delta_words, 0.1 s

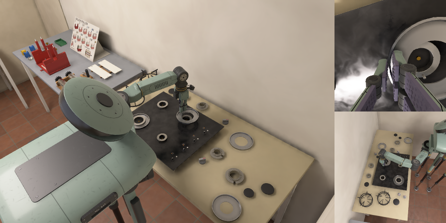R 7 1048 1199, 0 100 0, 47 0 -88, 6. Base. Camera 1972, -5 66 75, 100 8 0

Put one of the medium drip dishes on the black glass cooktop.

R left 8 down 7 away 6 tipaway 0 close 6 B500500500
